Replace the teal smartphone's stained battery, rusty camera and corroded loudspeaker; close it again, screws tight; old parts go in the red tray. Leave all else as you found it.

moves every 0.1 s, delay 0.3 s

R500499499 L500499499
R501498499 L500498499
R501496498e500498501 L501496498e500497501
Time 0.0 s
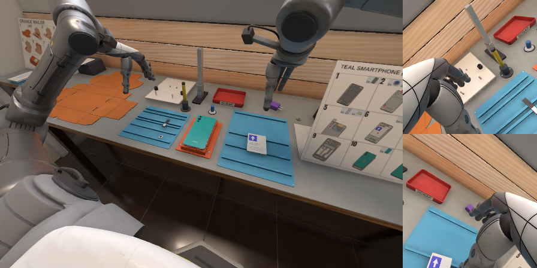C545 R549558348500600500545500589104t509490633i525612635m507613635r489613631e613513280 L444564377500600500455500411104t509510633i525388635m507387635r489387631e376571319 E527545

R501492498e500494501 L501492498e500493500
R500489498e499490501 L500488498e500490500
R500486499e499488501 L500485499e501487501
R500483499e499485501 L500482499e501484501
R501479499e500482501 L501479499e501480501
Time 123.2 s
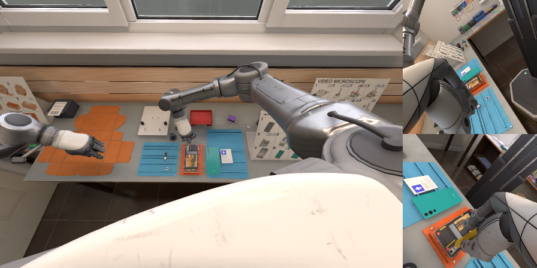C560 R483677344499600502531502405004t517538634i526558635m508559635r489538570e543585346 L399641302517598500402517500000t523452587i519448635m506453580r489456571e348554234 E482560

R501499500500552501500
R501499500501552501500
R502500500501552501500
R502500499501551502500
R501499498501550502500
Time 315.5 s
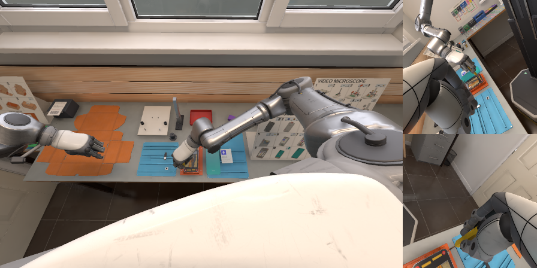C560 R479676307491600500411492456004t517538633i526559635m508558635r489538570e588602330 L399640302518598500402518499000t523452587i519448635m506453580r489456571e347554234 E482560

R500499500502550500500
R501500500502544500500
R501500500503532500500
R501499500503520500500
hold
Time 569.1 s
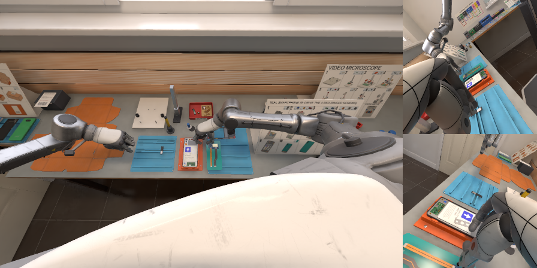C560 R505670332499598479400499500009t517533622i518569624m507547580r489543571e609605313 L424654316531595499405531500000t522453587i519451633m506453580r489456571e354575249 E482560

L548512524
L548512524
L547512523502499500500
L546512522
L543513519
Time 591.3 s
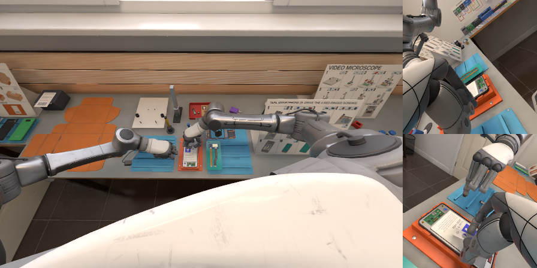C560 R490675329500598480402497482001t518538622i519563624m507549568r489546560e595611319 L465672313530595500405530500000t523452587i519449634m506453580r489456571e370594265 E482560

R493501508501505500500
R491501510501505500500
R490501512500506500500t500507497
R489502514500507500500t500507497
R489502513500507500500t500507497
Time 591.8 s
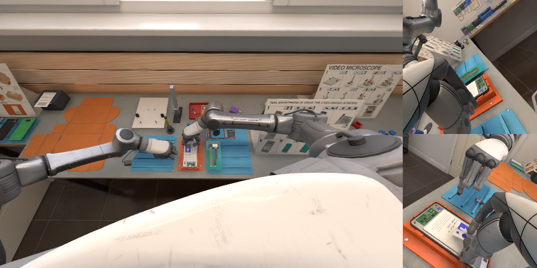C560 R487676332499598481401497488001t518538623i519563624m507549568r489546560e593612319 L465672313530595500405530500000t523452587i519449634m506453580r489456571e370594265 E482560

R491501512501507500500t500507498
R493500509501506500500t500507498
R494501507501504500500t500507498
R496501505500503500500t500507497
R498500503t500507497
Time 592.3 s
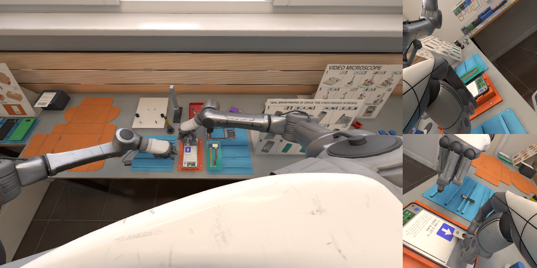C560 R482677339497598480400497499001t518538622i519563624m507549568r489546560e589614319 L465672313530595500405530500000t523452587i519449634m506453580r489456571e370594265 E482560

R499499501501501500500t500507497
Rt500507497
Rt500507498i501493498
Rt500507498
Rt500506497i501493497
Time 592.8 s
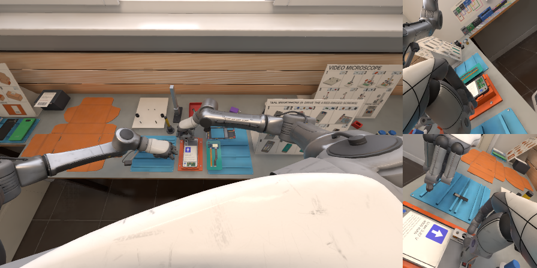C560 R480678342497598481400497504001t518539623i519563624m507549568r489546560e587615319 L465672313530595500405530500000t523452587i519449634m506453580r489456571e370594265 E482560

R501500499498499500500t500506497
R500501499497498499500t500506497
R500502500497498498500t499507498
R500502499497498498500t499507498
R501502499497498499500t499507498
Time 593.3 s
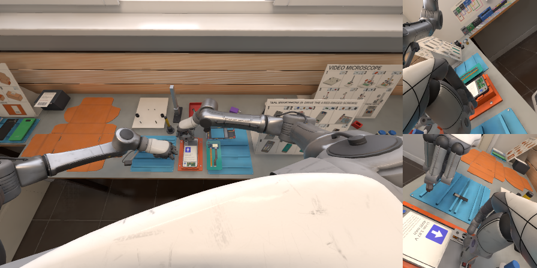C560 R480678342497598480400498503001t518538622i519563624m507549568r489546560e586615320 L465672313530595500405530500000t523452587i519449634m506453580r489456571e370594265 E482560

R500501499t499507498
R500500499499500500500t499507497
Rt499507497
Rt499507497
Rt499507498
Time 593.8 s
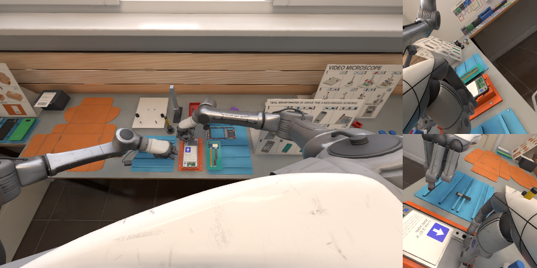C560 R480679341500597475400500500001t518538623i519563624m507549568r489546560e584614322 L465672313530595500405530500000t523452587i519449634m506453580r489456571e370594265 E482560

Rt499507498
Rt499507498
R501499500t499507497
Rt499507497
Rt499507497
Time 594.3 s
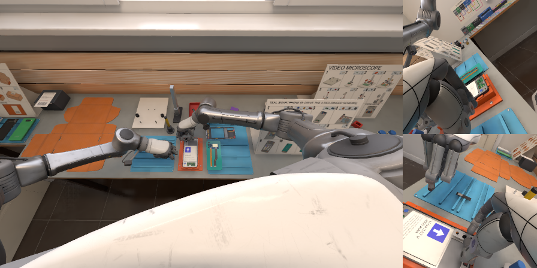C560 R480679341500597475400500500001t518538623i519563624m507549568r489546560e584614322 L465672313530595500405530500000t523452587i519449634m506453580r489456571e370594265 E482560

Rt499507497
Rt499507498
Rt499507498
Rt499507498
R501500499499500500500t499507497
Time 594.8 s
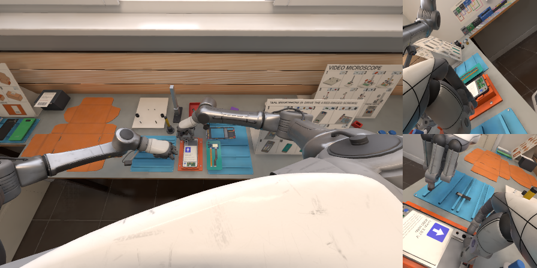C560 R480679342500597475400500500001t518538622i519563624m507549568r489546560e584614322 L465672313530595500405530500000t523452587i519449634m506453580r489456571e370594265 E482560

R500501499t499507497
R500501499499499501500t499507497
R500500499t500503499i500497499
Rt500502500i500499500m500500501r500500501
Rt500502500m500500502
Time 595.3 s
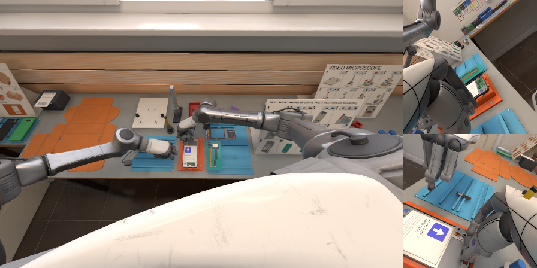C560 R480680342500597474400500500000t519543621i520558622m507549568r489546560e584614322 L465672313530595500405530500000t523452587i519449634m506453580r489456571e370594265 E482560

Ri500499500r500499502
Rt500503499i500497500
Rt499494501i499506502m500499506r500499506
Rt499493501i499508502m500499506r500499506
Rt499493501i499509502r500499506
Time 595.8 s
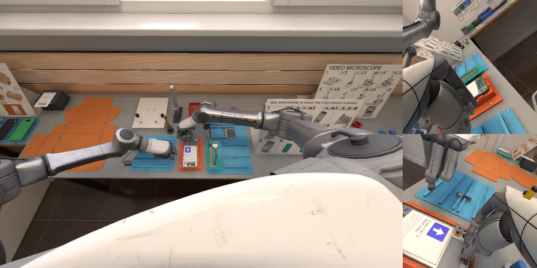C560 R480680342499596473400499500000t519544621i520557622m507548569r489546561e584614322 L465672313530595500405530500000t523452587i519449634m506453580r489456571e370594265 E482560

Rm500500502r500499505
Ri499503501m500500502
Rm500500502
Ri499502500m500500502
Rm500500502
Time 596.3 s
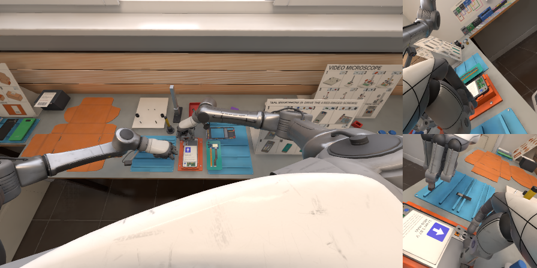C560 R480680342499596473400499500004t517536623i519565624m507547576r489544570e584614322 L465672313530595500405530500000t523452587i519449634m506453580r489456571e370594265 E482560

Rm500500502
Rm500500502
hold
Ri500500501
Ri500499501
hold
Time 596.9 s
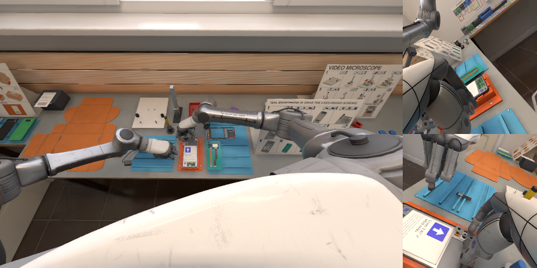C560 R480680342499596473400499500005t517536623i518566624m507547580r489544571e584614322 L465672313530595500405530500000t523452587i519449634m506453580r489456571e370594265 E482560

R501498499i500499500
R501497498501501500500
R500496496503501500500
R500497494504501501500
R500497493505500502500
R500497493505500501500
R500498494504500501500
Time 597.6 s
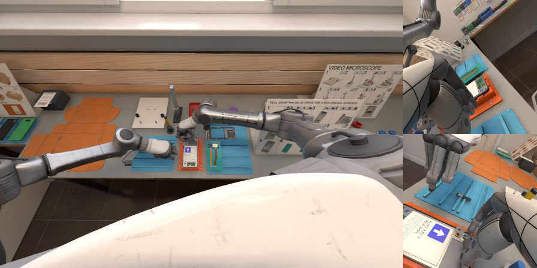C560 R480679341498597477400498501004t517536623i518566624m507547580r489544571e585614321 L465672313530595500405530500000t523452587i519449634m506453580r489456571e370594265 E482560

R500499497503501501500
hold
hold
Rt500503500i500498500
Rt500503499i500497499
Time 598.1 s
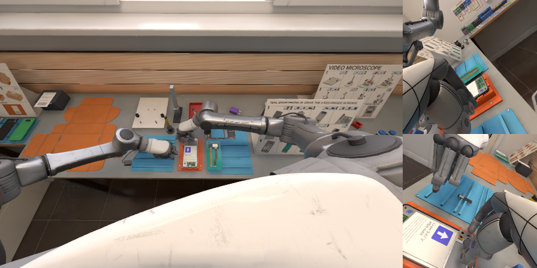C560 R480678339496598483400497501004t517536623i518566624m507547580r489544571e587616318 L465672313530595500405530500000t523452587i519449634m506453580r489456571e370594265 E482560

Rt501509497i502491496m500500498r500500498
Rt500502499i500498499m500500501r501500500
Rt500506498i501495498m500500499r500500499
R500500499t499497501i499503502m499500502r500500501
hold
R501501499t499496502m500500501
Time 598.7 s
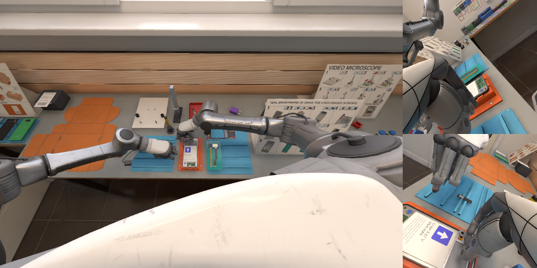C560 R480678339496598483400497501000t518542621i519561622m507547579r489544571e587616318 L465672313530595500405530500000t523452587i519449634m506453580r489456571e370594265 E482560

R501502499
hold
R500501498
hold
hold
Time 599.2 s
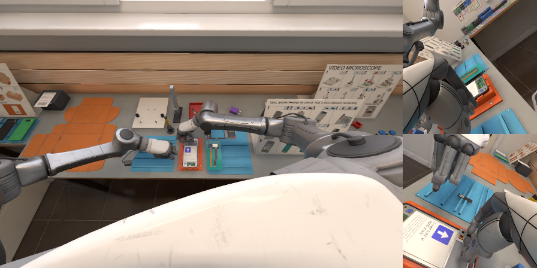C560 R480679339496598483400497501000t518539622i519563624m507547580r489544571e587616318 L465672313530595500405530500000t523452587i519449634m506453580r489456571e370594265 E482560

hold
R500500500
R500503500
R500506499
R501507499
R502507499
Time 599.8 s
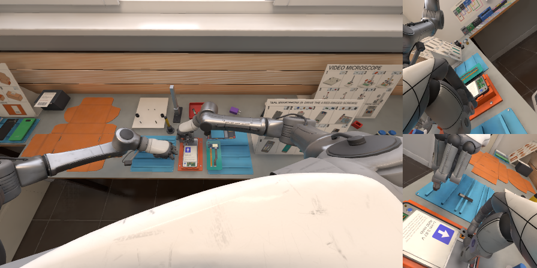C560 R480680339496598483400496501000t518539623i519562623m507547580r489544571e587616318 L465672313530595500405530500000t523452587i519449634m506453580r489456571e370594265 E482560

R502508499i499501502
R502509499i499502503
hold
Ri499503504
hold
Rt500501501
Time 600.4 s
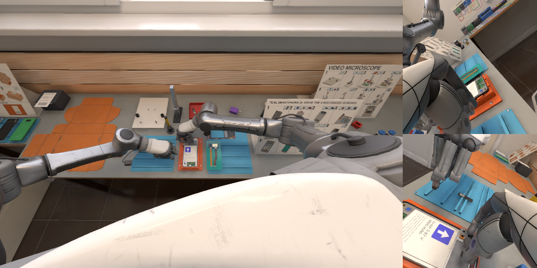C560 R479681340496598483400496501000t518538622i519561622m507547580r489544571e586617318 L465673314530595500405530500000t523452587i519449634m506453580r489456571e370594266 E482560

Ri499504505
Ri498505505
R501502499500500500500t500497501i498510505
R502506499500500499500i498511505
R503509498i498512504
R503508498i498512505
Rt499497501i497512506
Ri497513506
R502506498t499496501
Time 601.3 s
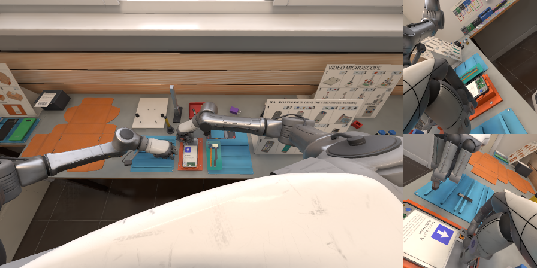C560 R479680340495598483400496501001t518538622i519562622m507547580r489544571e586617318 L465672314530595500405530500000t523452587i519449634m506453580r489456571e370594265 E482560

Ri497514506
Ri497515506
Rt500501500
Ri497515507
Ri497515507
R501505499i497516507
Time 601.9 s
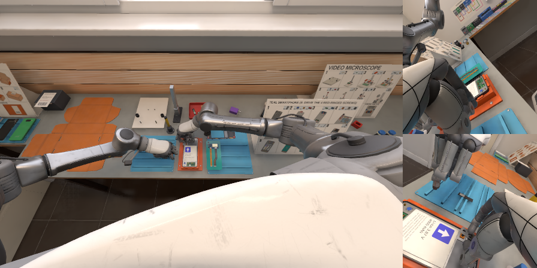C560 R479680339495598483400496501004t517535623i519564622m507547580r489544571e586617318 L465672314530595500405530500000t523452587i519449634m506453580r489456571e370594265 E482560

R501504499
R500502499i496516507
R500500499i496516506
Ri497515505
R500498499i501494497
Ri502487495
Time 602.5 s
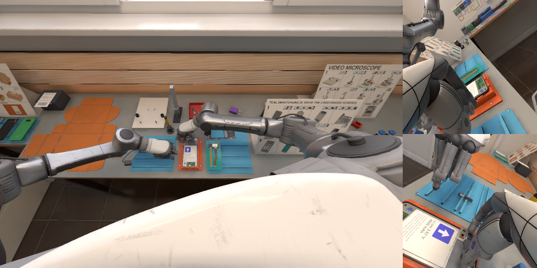C560 R480680339496598483400496501011t517535623i516577629m507547580r489544571e587616318 L465672314530595500405530500000t523452587i519449634m506453580r489456571e370594265 E482560

Ri502488495
hold
R500500499i501497499
hold
Ri500499500
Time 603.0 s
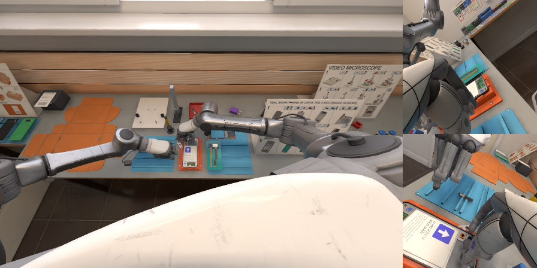C560 R480680339496598483400497501005t517536623i518567624m507547580r489544571e587616318 L465672313530595500405530500000t523452587i519449634m506453580r489456571e370594265 E482560

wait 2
R500499499t500498500i500502500 L499497499
R500497499 L498494499
R500495499 L493490499
R502493501501501499500 L487487499
R504490503503503499500 L478483498
R506488505505504499500 L469482496
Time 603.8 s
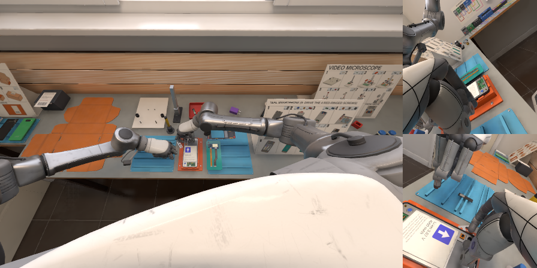C560 R480679339496598483400497501007t517534623i519568624m507547580r489544571e587616318 L464671313530595500405530500000t523452587i519449634m506453580r489456571e370593265 E482560

R509486507506506498500 L460482494
R510485509507507497500 L453482492
R510487509508507498500 L449483490
R508489508507506498500 L447484489499500499500
R506492505505505499500 L446484489
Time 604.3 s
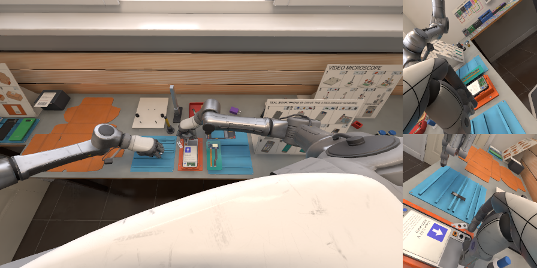C560 R483674342498600490400499508007t517534623i519568624m507547580r489544571e590616317 L449662312530595501405530500000t523452587i519449634m506453580r489456571e362585258 E482560

R504495503503503499500 L446483490
R503498501 L447484490
L447484490
R501499500 L452485491
L460487493
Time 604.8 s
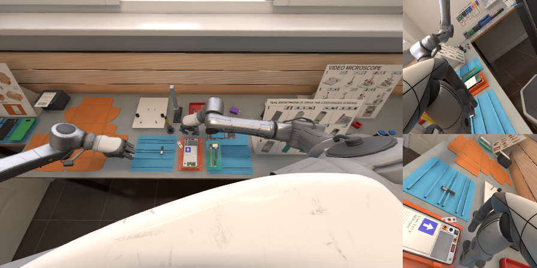C560 R486669346500600499401500517007t517534623i519568624m507547580r489544571e593617314 L421653307531595501405531500000t523452587i519449634m506453580r489456571e352574243 E482560

L472491494i500499500
L483494496
L492497498500501500500i500499500
hold
hold
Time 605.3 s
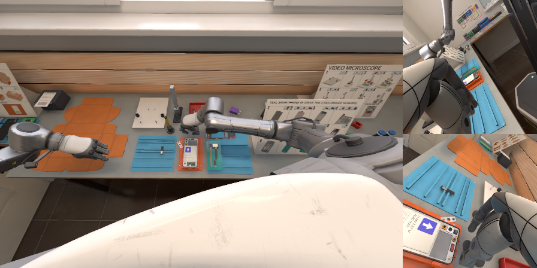C560 R486669346500600499401500517007t517534623i519568624m507547580r489544571e594616314 L399647303531595500405531500000t523452587i519450634m506453580r489456571e349566233 E482560

Li500498501
hold
hold
L502500500
R502499500 L503500500
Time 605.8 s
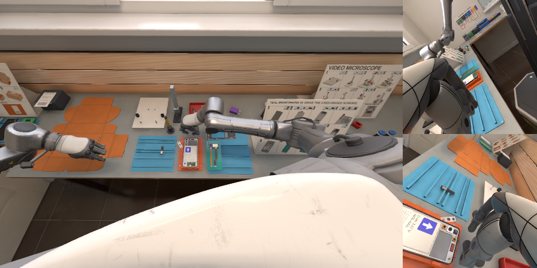C560 R486669346500600499401500517007t517534623i519568624m507547580r489544571e593616314 L398647303531595500405531500000t522452587i519450634m506453580r489456571e349566233 E482560

hold
hold
hold
R501497499t501504500i500496500
R501496499501501500500t501506500i500495500
R500494499501503500500i500495500
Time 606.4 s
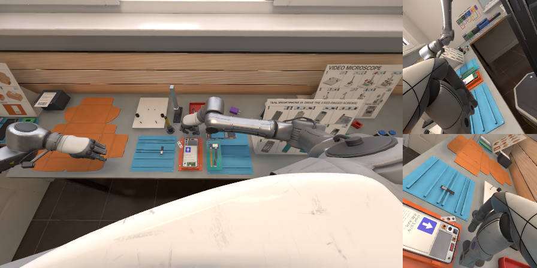C560 R486669346500600499401500517007t517534623i519568624m507547580r489544571e594616314 L399647303531595500405531500000t523452587i519449634m506453580r489456571e349566233 E482560

R499494498500506500500t501506500i501495500
R496495497500511500500t501506500i501495500
R494498496501516500500t501506500i501494500
R492502494502521499500i501494500
R490504494502525499500t500503499i500497499
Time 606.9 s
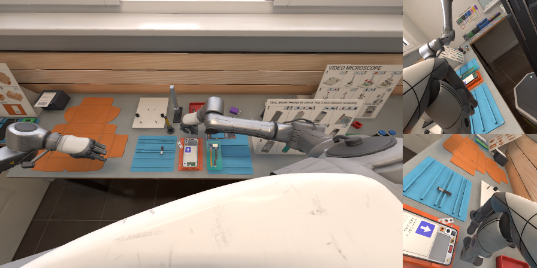C560 R485667346500600500403500526000t518542623i519561624m507547580r489544571e593619312 L399647303531595500405531500000t523452587i519449634m506453580r489456571e349566233 E482560

R489506494502527500500t500505498i500496497m500500497r500500497
R489506494502527500500i500496498
R490507494502527499500m500500497r500500497
R490507494502527499500m500500497r500500497
R489506493503527499500i501496498r500501498
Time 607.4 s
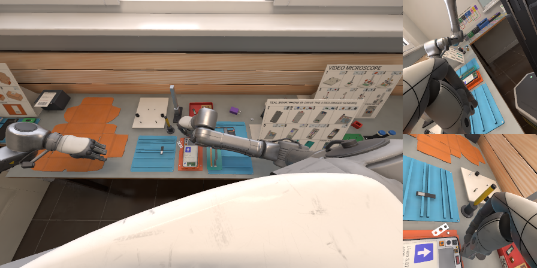C560 R480669344501600501423500564000t519545623i519558624m507547578r489544569e581633296 L399647303531595500405531500000t523452587i519449634m506453580r489456571e349566234 E482560

R489506493503527499500i501497498m500500498r500501498e460513475
R489506493502527499500t501503499e465507489
R489507494502527499500e470501502
R490508495502525499500e472499506
R491508496502523499500m500500499e471500499
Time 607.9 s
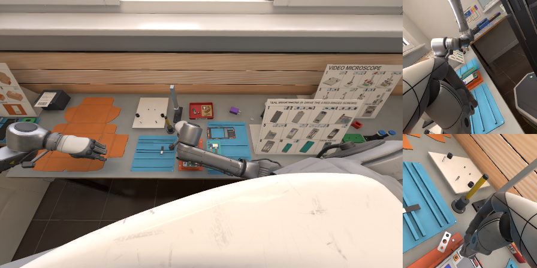C560 R475673341503600503462498593000t519545623i520558624m507547574r489545566e563642283 L399647303531595500405531500000t523452587i519449634m506453580r489456571e349566234 E482560

R494511496501518499500
R495513496501512499500i500497498
R498515498500506499500i500498498
R500514499500502500500t501502499
R501511499
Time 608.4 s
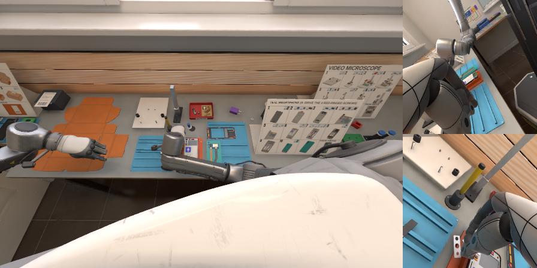C560 R470678339506600504498497600000t519545623i520558624m507547573r489545565e550642281 L399647303531595500405531500000t523452587i519449634m506453580r489456571e349566234 E482560

R501507499
hold
hold
hold
R502500500i501498499
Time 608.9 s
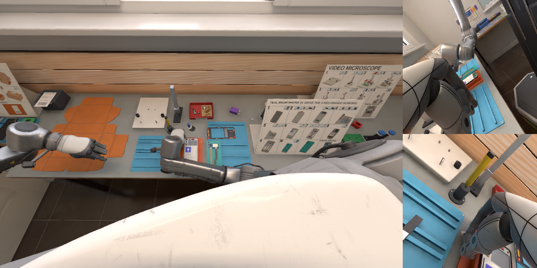C560 R470684339506600503500497600000t519545622i519558623m507547573r489545565e549642280 L399647303531595500405531500000t523452587i519449634m506453580r489456571e349566234 E482560

R502502500
R502504500
R502505499
R502505499
R502505500
R502503500
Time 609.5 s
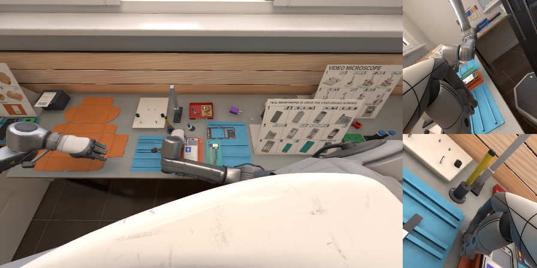C560 R470685339506600503500497600000t519545622i520558624m507547573r489545565e550643280 L399647303531595500405531500000t523452587i519449634m506453580r489456571e349566234 E482560

R502502500500501501500
Ri500497499
R502502499500500500500t501503499
hold
hold
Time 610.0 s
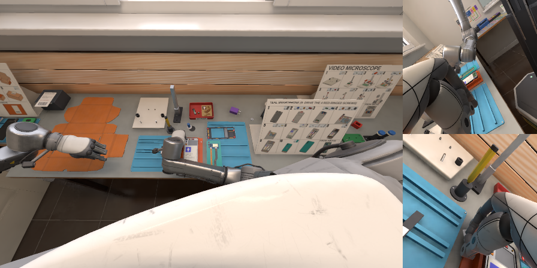C560 R470686339505600504501496600000t519545622i520558623m507547573r489545565e550643279 L399647303531595500405531500000t523452587i519449634m506453580r489456571e349566234 E482560

hold
R502501499
Rt500504499i500496499
hold
R502500499
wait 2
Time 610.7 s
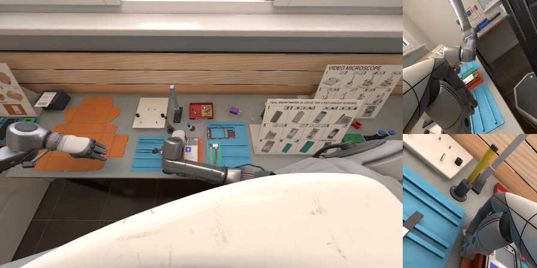C560 R471686339505600504500496600000t519545622i520558623m507547573r489545565e550643279 L399647303531595500405531500000t523452587i519449634m506453580r489456571e349566234 E482560

hold
R502501502
R501501505
R501500507
R501500508
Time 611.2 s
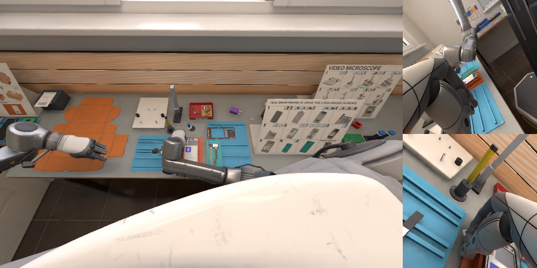C560 R471686339505600504500496600000t519545622i519557623m507547573r489545565e550643279 L399647303531595500405531500000t523452587i519449634m506453580r489456571e349566234 E482560

R502501508
R502501508
R502501508
R502500508
R501500508
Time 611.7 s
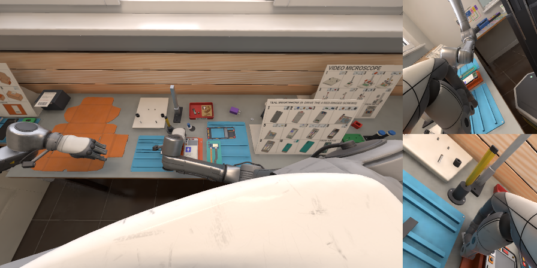C560 R470686343505600503500496600000t519545622i520557623m507547573r489545565e550642281 L399647303531595500405531500000t523452587i519449634m506453580r489456571e349566234 E482560

R501500508
R501500508
R501500507
R501500507
R501500508
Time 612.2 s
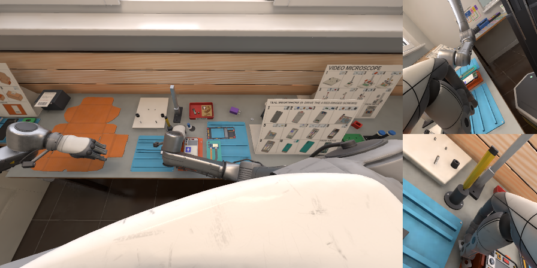C560 R470686347505600503500497600000t519545622i519557624m507547573r489545565e549641284 L399647303531595500405531500000t523452587i519449634m506453580r489456571e349566234 E482560

R501500508
R501500507
R501501507
R501500507
R501499507
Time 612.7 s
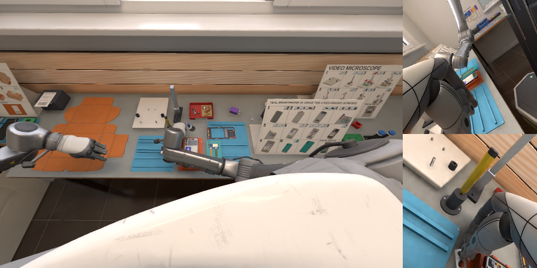C560 R470687352505600503500497600000t519545622i519557624m507547573r489545565e548640286 L399647303531595500405531500000t523452587i519449634m506453580r489456571e349566234 E482560

R501500507
R501500506
Ri501497499
hold
Rt501503499
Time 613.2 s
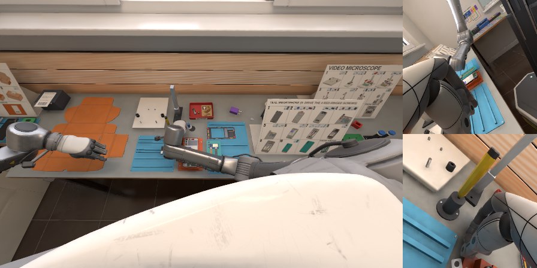C560 R470687355505600503500497600000t519545622i519557623m507547573r489545565e547640288 L399647303531595500405531500000t523452587i519449634m506453580r489456571e349566234 E482560

Ri500497499
R503500500
R506501500
R508502500i501498499
R509502500
R510501501
R510501501
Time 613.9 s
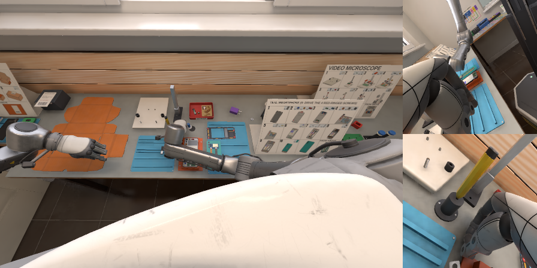C560 R471687356505600504500496600000t519545622i520557624m507547573r489545565e548640288 L399647303531595500405531500000t523452587i519449634m506453580r489456571e349566234 E482560

R508501501i500497499
hold
Rt501503499
Rt500504499i500496499
hold
